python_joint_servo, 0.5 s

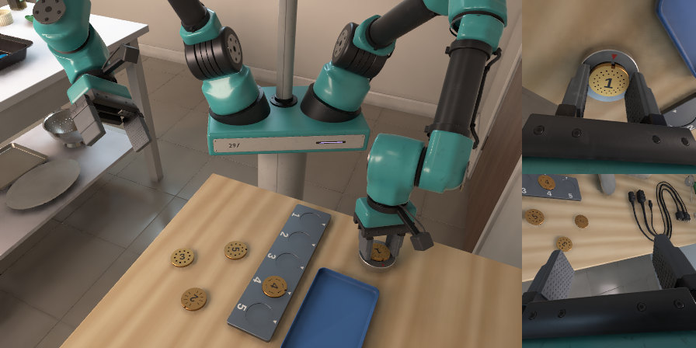R joints 16 9 112 69 27 28, 563 -346 249, 77 41 -49, 64 -49 60, 94. L joints -5 45 94 146 -39 36, 639 111 33, 14 1 -99, 10 -100 1, 44. Camera 1143 -146 637, -77 5 -63, 6 100 0
right.servo_j([0.274, 0.160, 1.950, 1.201, 0.465, 0.485])
right.gripper.move(0.094)
left.servo_j([-0.095, 0.783, 1.648, 2.540, -0.687, 0.636])
left.gripper.move(0.044)

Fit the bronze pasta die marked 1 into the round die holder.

left.servo_j([-0.083, 0.811, 1.602, 2.631, -0.785, 0.550])
left.gripper.move(0.034)
